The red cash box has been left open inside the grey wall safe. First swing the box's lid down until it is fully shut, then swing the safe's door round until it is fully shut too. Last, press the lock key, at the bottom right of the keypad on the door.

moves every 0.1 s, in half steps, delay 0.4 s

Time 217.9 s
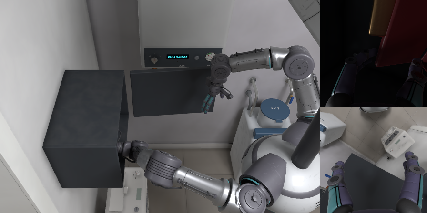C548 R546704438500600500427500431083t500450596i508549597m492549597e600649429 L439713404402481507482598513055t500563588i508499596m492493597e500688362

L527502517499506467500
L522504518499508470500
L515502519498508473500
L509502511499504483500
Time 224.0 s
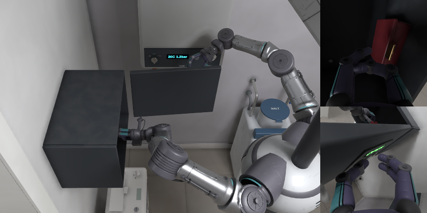C548 R528692472424540449437435543013t500487596i508512596m492512596e604676458 L460722415405527516529595510000t500483571i508492597m492496594e504678363

R492500395496508508500 L537400501
R480500394498508510500t500498500 L528398500504500502500
R469500396498508510500 L519398498
R459502399498508510500 L506400495504500502500
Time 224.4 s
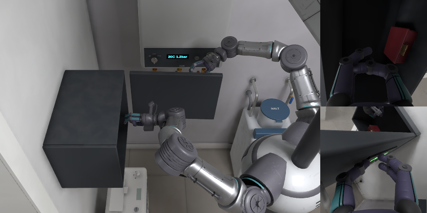C548 R529693462421538451440434546011t500489596i508512596m492512596e612670458 L470704417405526516528595511000t500483571i508492597m492496594e508668360

R452502404498508510500 L496406495
R443500412498510510500 L491426495501500502500
R433500418498510510500 L492448496501500502500e502496493
R425500424498508510500 L493472498e499502496
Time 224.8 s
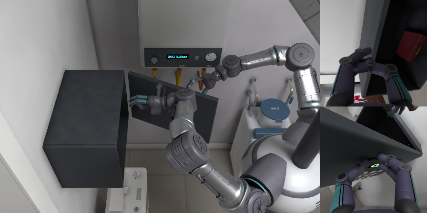C548 R524693437416530456448431551012t500488596i508512596m492512596e615667457 L477679417404524516526595514000t500483571i508492597m492496594e514658356

R418500432496508511500
R420500444498508510500 L500498500
R422500455499508508500
R429500468499508508500
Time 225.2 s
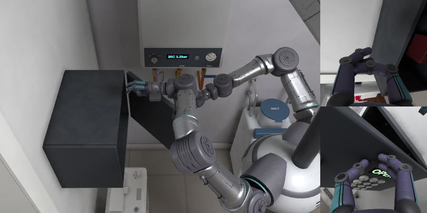C548 R511693419411523461457429555013t500487596i508512596m492512596e603672456 L475665416404523516526595515000t500483571i508492597m492496594e517655353

R437500474499506508500
R444500482501506507500
R450498487499506506500
R460500492499504506500
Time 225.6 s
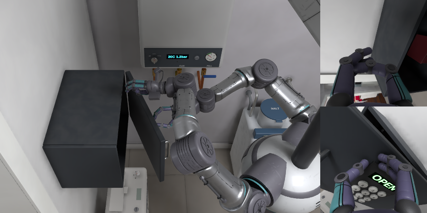C548 R494693408408517466465427559013t500487596i508512596m492512596e585678448 L475665416404523516525596515000t500483571i508492597m492496594e517655353

R466500494
R473500496500502503500
R476498496500504503500
R477500498
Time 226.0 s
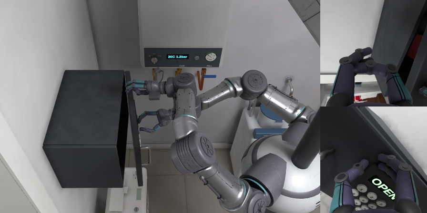C548 R482693404406512470471426560013t500487596i508512596m492511596e575683439 L475665416404523516525596515000t500483571i508492597m492496594e517655353

R480500498500502503500
R483500498
R486500499500500500500
R487502497m500504503
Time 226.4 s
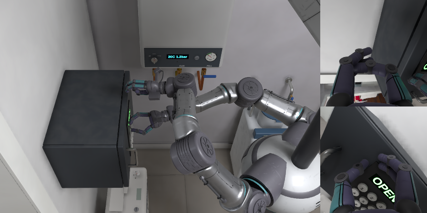C548 R476693403405510471474425561013t500487596i508512596m492512596e571685433 L475665416404523516525596515000t500483571i508492597m492496594e517655353

hold
Ri500503502m500507504
Rt500501500i500504502m500509505
Ri500505503m500510506
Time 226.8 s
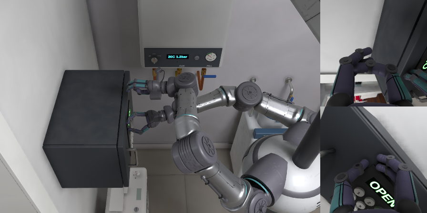C548 R474692404404509472475425561010t500487596i508509595m492507594e569686429 L476665416404523516525596515000t500483571i508492597m492496594e517655353

Rm500511506
Ri500506503m500512506 L493502498
Rm500513506 L489502496
Ri500507503m500514506
Ri500508503m500516506
Rm500517506
Ri500509503m500518506
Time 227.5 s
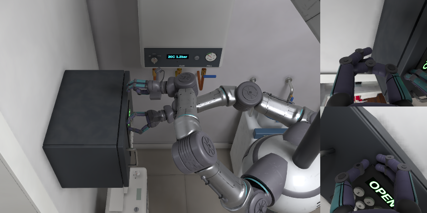C548 R474692404404509472475425561009t500488596i508509596m492507594e569686429 L476665416404523516525596515000t500483571i508492597m492496594e517655353

R489506496m500519506 Lt500506511i500501500m500498502
R497518503500502497500i500510503m500520506 Lt500527525i500497500m500494502
R509532511503508495500m500520506 Lt500527523i500494500m500491502
R522552526504514492500 L493504501t500531518i500491500m500489501
R529570541504518489500i500498499 Lt500522506i500489499m500488500
